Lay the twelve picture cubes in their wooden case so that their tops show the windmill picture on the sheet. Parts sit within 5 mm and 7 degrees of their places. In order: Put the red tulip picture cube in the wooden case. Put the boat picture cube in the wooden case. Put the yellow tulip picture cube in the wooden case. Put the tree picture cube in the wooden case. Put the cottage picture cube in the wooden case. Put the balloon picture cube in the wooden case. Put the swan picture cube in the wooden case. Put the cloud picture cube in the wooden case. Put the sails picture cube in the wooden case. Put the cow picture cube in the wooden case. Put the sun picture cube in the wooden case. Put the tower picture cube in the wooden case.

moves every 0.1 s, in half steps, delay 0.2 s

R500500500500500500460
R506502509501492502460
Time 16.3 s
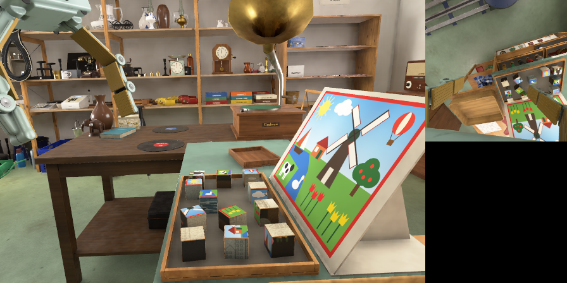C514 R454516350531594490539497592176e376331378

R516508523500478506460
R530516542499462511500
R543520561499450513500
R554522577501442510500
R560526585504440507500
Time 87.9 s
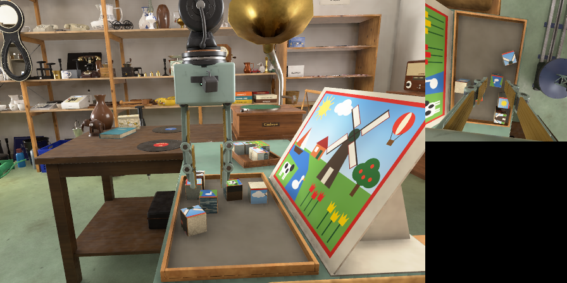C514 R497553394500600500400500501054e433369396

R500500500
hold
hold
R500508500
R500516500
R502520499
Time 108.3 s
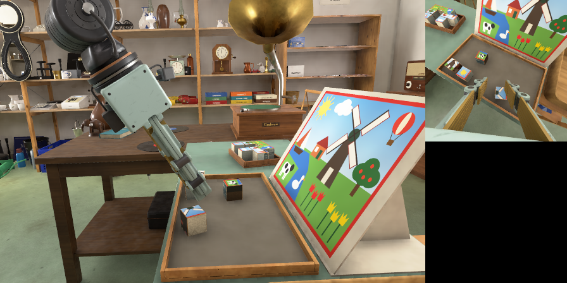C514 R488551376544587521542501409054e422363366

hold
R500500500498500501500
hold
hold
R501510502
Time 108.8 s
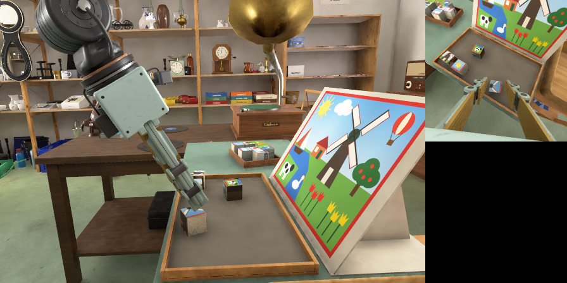C514 R488552373543588520543500409054e422363366

R501518502
R500528500
R500532500
R500528500
R500518500
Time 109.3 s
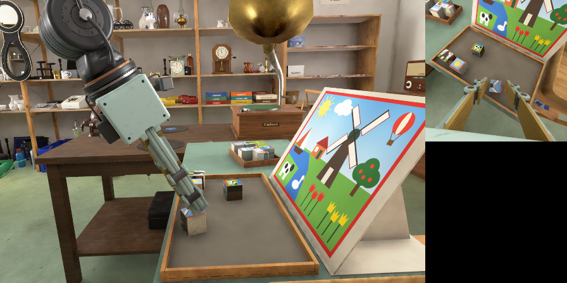C514 R487556373543588520542500409054e426368365

R499506498
R500504500
hold
hold
hold
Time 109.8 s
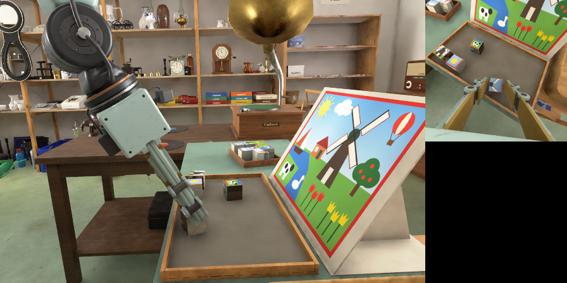C514 R488560373543588520542500409054e428370364

R500500500498498501460
R500500500498498501460
R500500500500500500460
R499500498500500500460
R500500500500500500490
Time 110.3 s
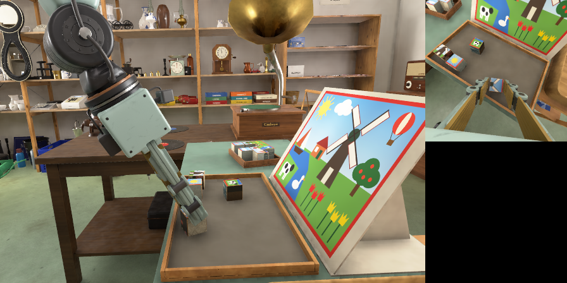C514 R488560373542588520543500410039e428370364

R500500500500500500490
R500490500500500500490
R500470500500502500500
R504456515499508504500
R510458539499518511500
R518466561495526514500
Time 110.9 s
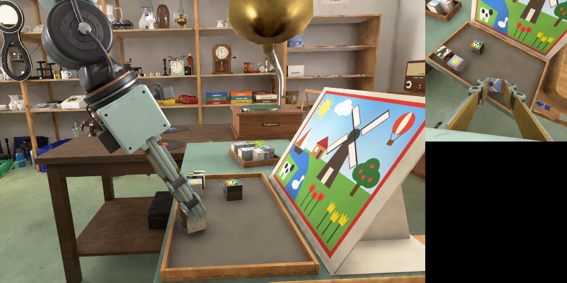C514 R488556373543588519542500409039e424365367

R522470575493528514500
R524474576493524512500
R522482567490520511500
R518486559490516509500
R518488561488516507500
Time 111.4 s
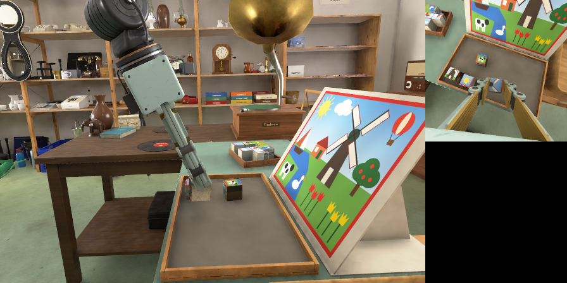C514 R492548390535593507521499402039e421358391

R524486566486518508500
R527488584487524506500
R538480597490530501500
R537486608491536498500
R536490612491538498500
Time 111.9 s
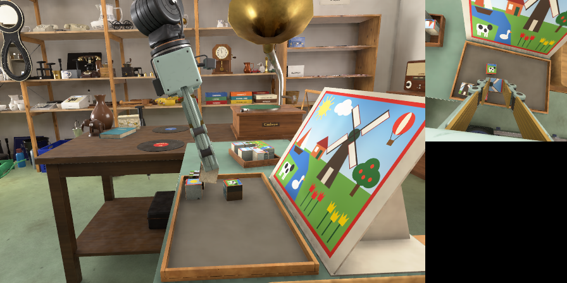C514 R497545409527596491502490401039e421359414

R539490614494540493500
R539492616495542491500
R536494612495542491500
R533498609495540491500
R532500603497538488500
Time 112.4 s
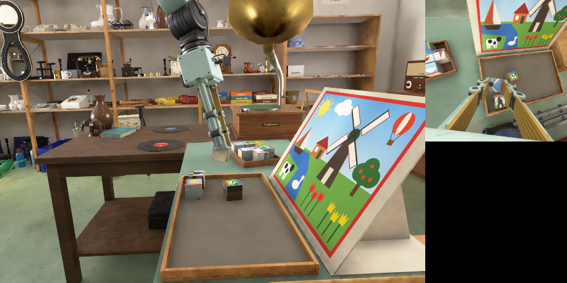C514 R508542440524594475464484408039e424367441

R530502598498538486500
R528504590499538488500
R527504584499536488500
R526506580501534487500
R524508576501534487500
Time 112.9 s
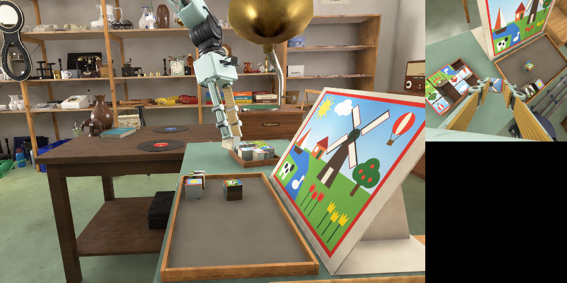C514 R515542466520591463432486429039e427381461

R525510572501534487500
R522510567501534487500
R520512561501534487500
R519514557501532489500
R516514545502528491500
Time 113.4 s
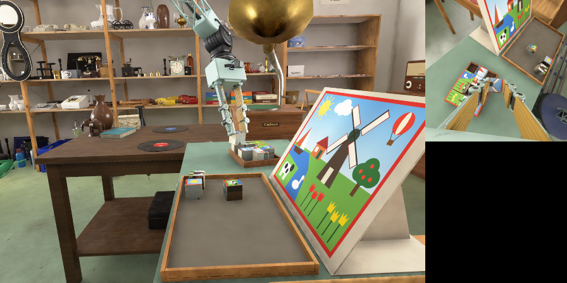C514 R521544486515589457411494456039e431396475

R513512534500524492500
R510510520500516494500
R505506511501508496500
R501502504501504498500
hold
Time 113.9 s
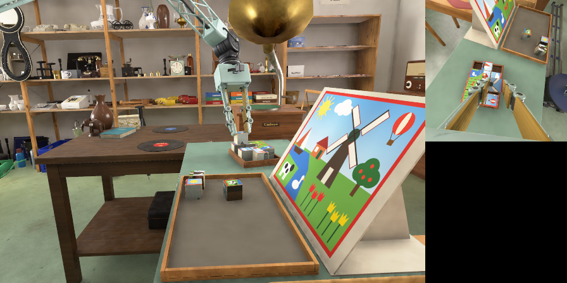C514 R525547496510588454403499477039e434406481

hold
hold
hold
R500504500501500502500
R499508498
R499516498
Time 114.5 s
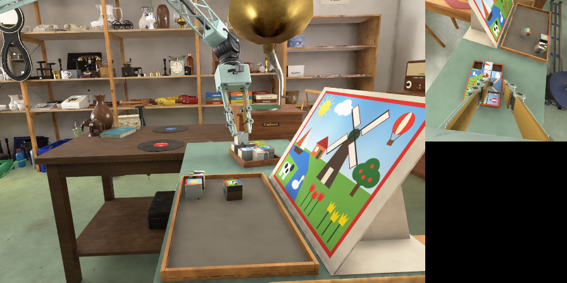C514 R525547496511588454402500478039e435406480

R498522501
R501526502
R504526501
R504528501
R502530499
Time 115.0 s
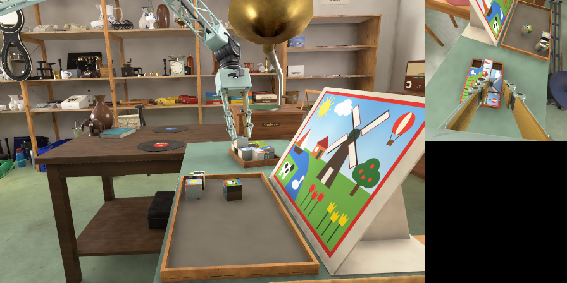C514 R525552496510588454402499478039e436410481

R498526501
R496518501
R498512499
R499510498
hold
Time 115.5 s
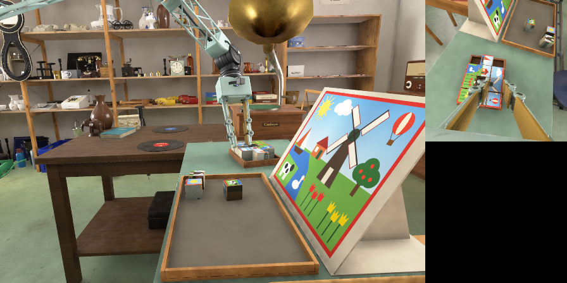C514 R525558496510588454402500478039e437413482

hold
hold
R500500500500500500515
hold
hold
hold
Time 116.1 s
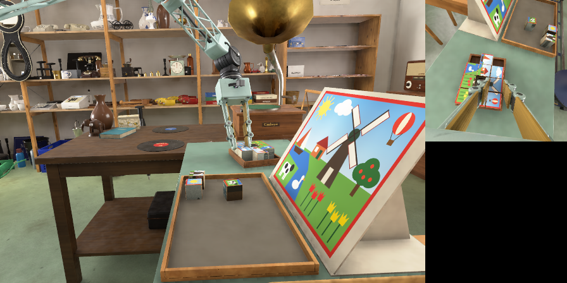C514 R525559496510588454402500478040e438413482

hold
hold
R499490496501500502500
R497472490503498503500
R496460468510498506500
R490462432515498510500
